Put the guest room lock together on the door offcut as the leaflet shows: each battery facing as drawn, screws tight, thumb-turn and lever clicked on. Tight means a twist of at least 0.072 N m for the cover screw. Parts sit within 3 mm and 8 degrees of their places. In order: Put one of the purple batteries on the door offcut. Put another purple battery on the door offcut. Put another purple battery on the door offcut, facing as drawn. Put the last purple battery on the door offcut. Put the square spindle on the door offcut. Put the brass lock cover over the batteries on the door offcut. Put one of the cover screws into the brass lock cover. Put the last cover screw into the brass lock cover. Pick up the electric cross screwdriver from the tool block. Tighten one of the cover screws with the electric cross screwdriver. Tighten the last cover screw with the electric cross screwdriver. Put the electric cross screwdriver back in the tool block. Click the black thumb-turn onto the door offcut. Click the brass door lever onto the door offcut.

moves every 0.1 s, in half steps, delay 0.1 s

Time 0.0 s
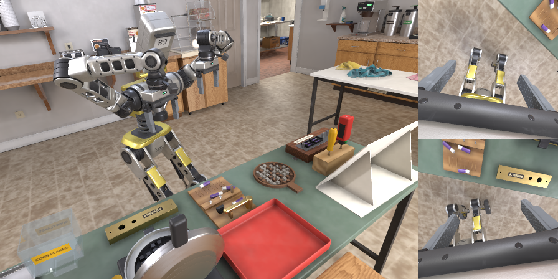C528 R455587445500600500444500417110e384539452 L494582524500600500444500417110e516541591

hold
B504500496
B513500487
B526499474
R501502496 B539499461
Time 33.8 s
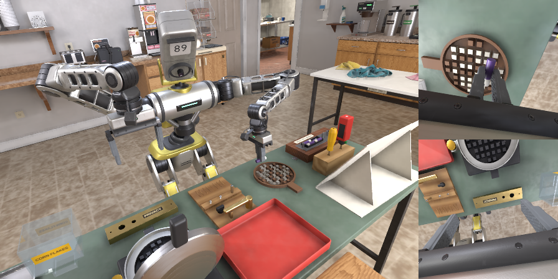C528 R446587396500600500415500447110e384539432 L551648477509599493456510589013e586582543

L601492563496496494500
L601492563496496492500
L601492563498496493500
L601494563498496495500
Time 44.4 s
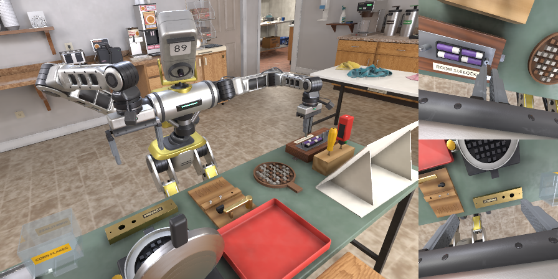C528 R446587396500600500415500447110e384539432 L608634509499600499416499446007e576588573

L600496571
L601498569
L601502567
L596508565501500496500
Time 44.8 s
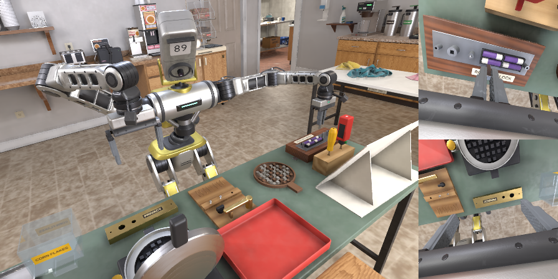C528 R446587396500600500415500447110e384539432 L629634524498600499416498446007e577587573

L575514552
L551520535
L528514516
hold
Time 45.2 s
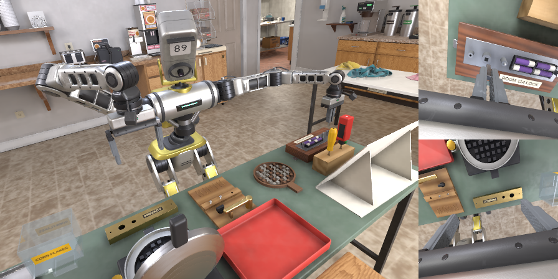C528 R446587396500600500415500447110e384539432 L641637533500600500416499446007e579586569

L503500499
hold
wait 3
L500502500
L499506497
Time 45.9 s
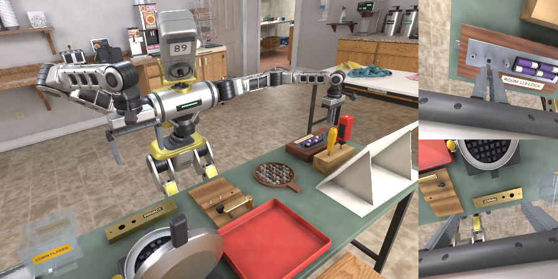C528 R446587396500600500415500447110e384539432 L641637533500600500416500446007e579586569

L499510497
L501512498500502500500
L500512500
L500510500
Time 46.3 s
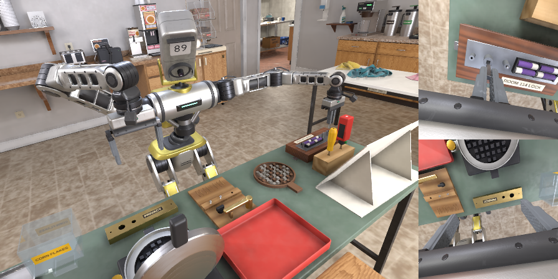C528 R446587396500600500415500447110e384539432 L641639532500600500415500447007e579587569

L500510500
L500512500
L500512500
L500510500
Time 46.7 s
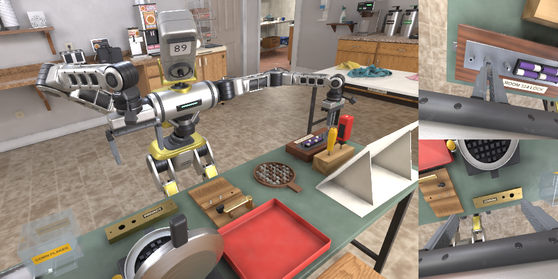C528 R446587396500600500415500447110e384539432 L641642532500600500415500447007e579587569

L500510500
L500510500
L500510500
L500512500
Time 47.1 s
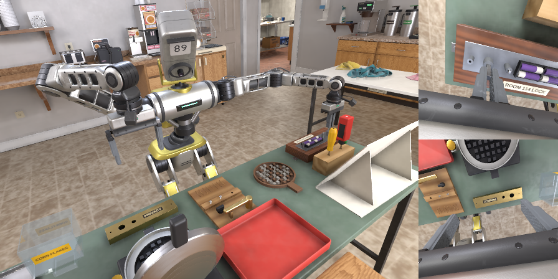C528 R446587396500600500415500447110e384539432 L641644532500600500415500447007e579587569

L500512500
L500510500
L500510500
L500512500
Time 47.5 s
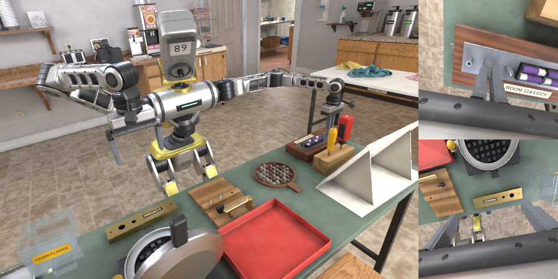C528 R446587396500600500415500447110e384539432 L641647532500600500415500447007e579587569

L500508500
hold
L500500500
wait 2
L500500500500500500511
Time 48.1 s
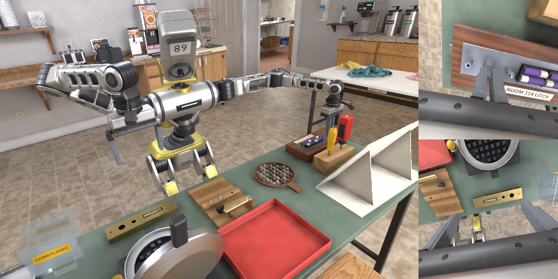C528 R446587396500600500415500447110e384539432 L641648532500600500415500447007e579587569

hold
hold
hold
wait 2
L500476500
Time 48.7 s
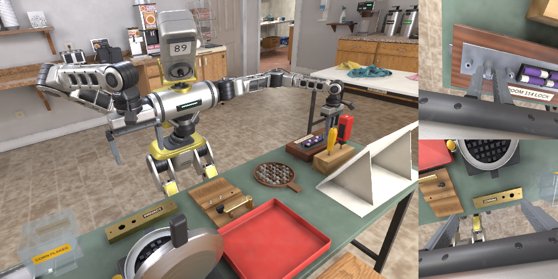C528 R446587396500600500415500447110e384539432 L641648532500600500415500447018e579587569

L500448500
L500422500
L500406500
L500398500
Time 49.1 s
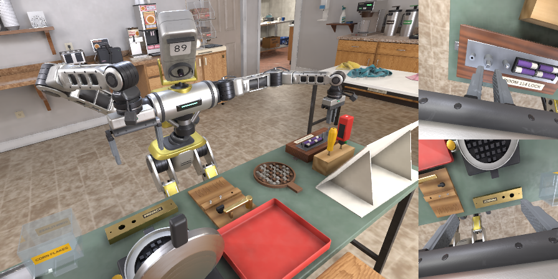C528 R446587396500600500415500447110e384539432 L641632532500600499415500447018e579586568

L500398500
L500400500
L500404500
L500422500
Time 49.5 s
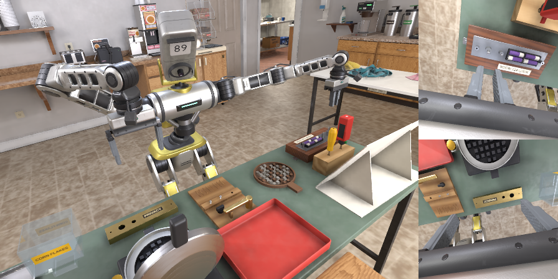C528 R446587396500600500415500447110e384539432 L641610532500600499415500447018e581582563

L500442500e502464482
L500466500e498468493
L502484501
hold
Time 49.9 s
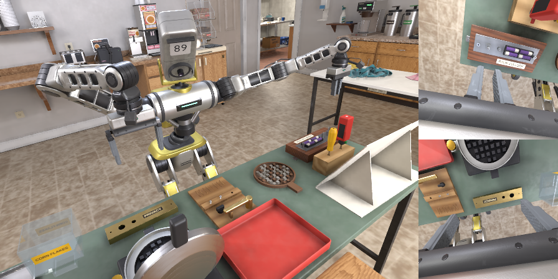C528 R446587396500600500415500447110e384539432 L641601532500600500415500447018e582576560

L500502500
hold
hold
B499500496
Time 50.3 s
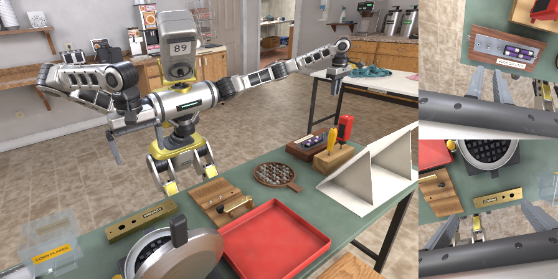C528 R446587396500600500415500447110e384539432 L641602532500600500415500447018e582576560

B497500488
B495500476
L501498498 B493500464
R498500499 B492500454
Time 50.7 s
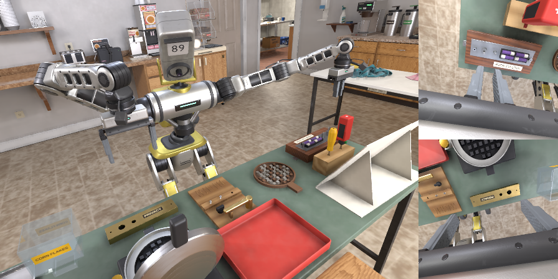C528 R437587399500600500412500453110e377539439 L641602522500600500412500453018e583576553

L499500497 B490501445
R497500501 B488501438
L500500500 B487501432
B487501427
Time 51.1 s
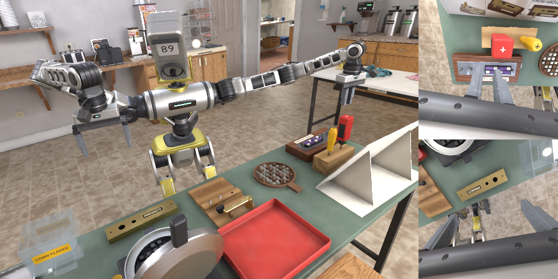C528 R413587410500600500404500471110e361539460 L636602492500600500405500470018e586576534

L499500497 B487501424
R500500500 B486501423
B486501424
B487501427
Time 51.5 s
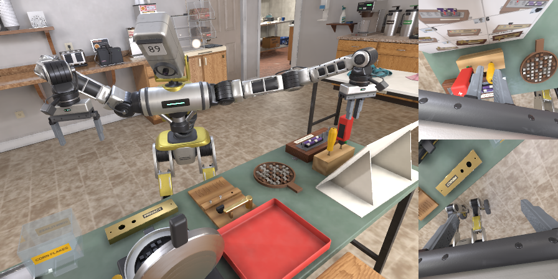C528 R386587429500600500400500494110e348539490 L623602456500600500400500493018e584576509

B488501431
B488500437
B490500445
L501498503 B492500454
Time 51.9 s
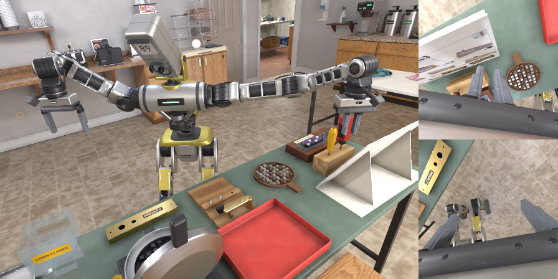C528 R368587449500600500401500513110e342539516 L605602430500600500401500513018e577576489

B493501464
R503500499 L502502501 B495500475
B497500486
R501500496 L502500501
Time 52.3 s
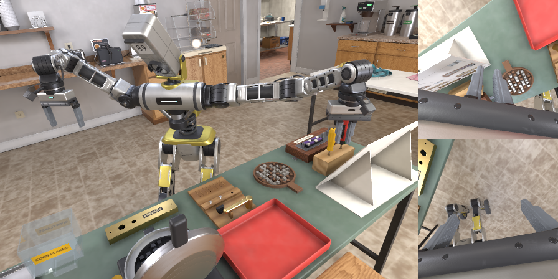C528 R362587459500600500402500522110e342539528 L597602420500600500402500521018e574576482

hold
L502500501
hold
hold
L471502498500504500500
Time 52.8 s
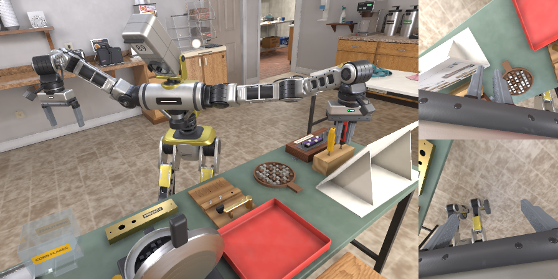C528 R362587458500600500402500521110e342539527 L597602420500600500402500521018e574576482

L438506495500508500500
L407508493500512500500
L386510492500514500540
L376514492500516500540e500498500
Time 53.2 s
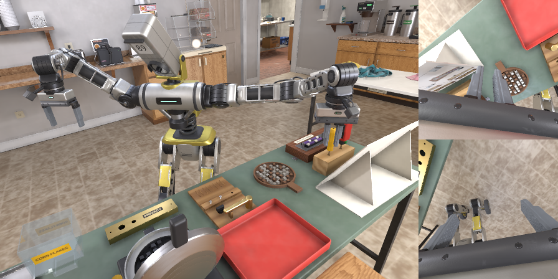C528 R362587458500600500402500522110e342539527 L582603419500600500404501528018e575579484

L374516492499516502540
L374514492501516503527
L374516492501516503500
L372518491499516502500
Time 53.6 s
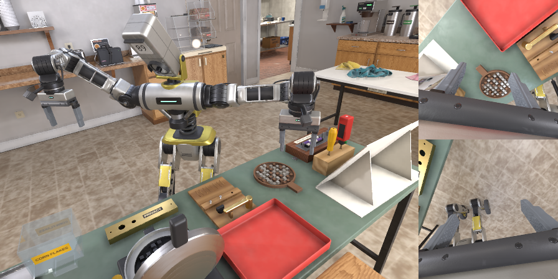C528 R362587458500600500402500522110e342539527 L555606417501600500408501539081e573577481

L372518491499516502500e475474462
L372518491501516503500
L374520492501516503500
L374522490500516500500
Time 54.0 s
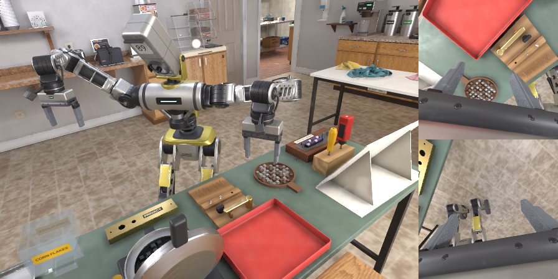C528 R362587458500600500402500522110e342539527 L527610415500600500413500550081e567572471

L374522490499516502500
L374524492499516502500e436476440
L376526492499516502500e429476441
L376528491499516502500e421484441
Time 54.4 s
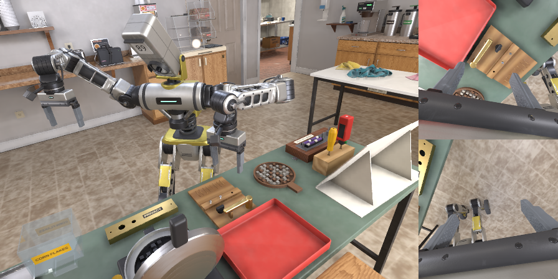C528 R362587458500600500402500522110e342539527 L500615414501600500420500560081e553567457

L376530491499516502500e414492442
L376532491500516500500e407498446
L378534491500516500500e402504453
L379538489499516502500e399508461
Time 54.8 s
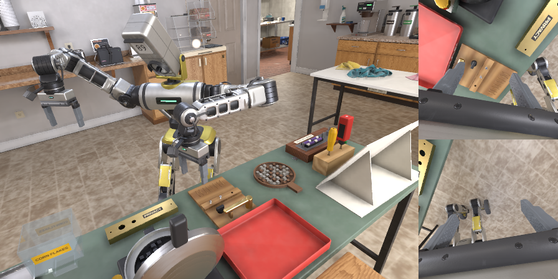C528 R362587458500600500402500522110e342539527 L473622412501600500428500569081e532566446

L381540490499516502500
L381544490499516502500
L382550491497514501500
L387558490497514501500
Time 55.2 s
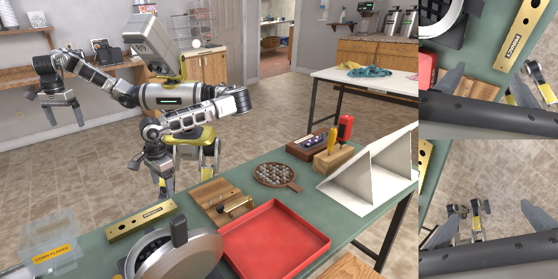C528 R362587458500600500402500522110e342539527 L447632410500600501437500577081e508572440

L393564490499514502500e388544499
L403578492499514502500e391548508
L418588492497512501500
L447582494
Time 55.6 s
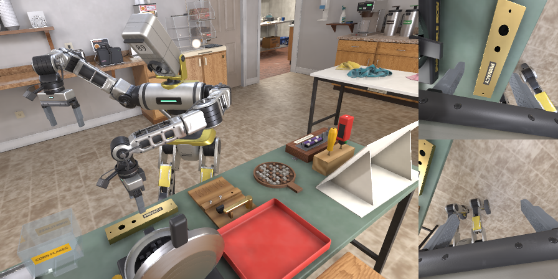C528 R362587458500600500402500522110e342539527 L424647409500600501445499583081e485583441

L474564495498502499500
L493536495
L499512497
hold
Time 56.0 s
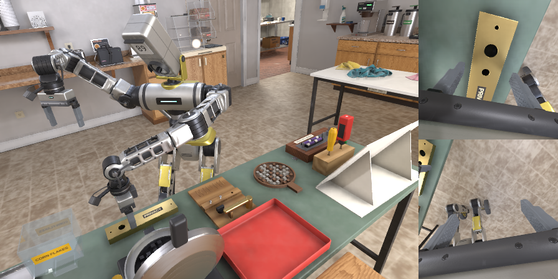C528 R362587458500600500402500522110e342539527 L419659408501600500446500584081e480589443

hold
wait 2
L499500496
hold
L500500500
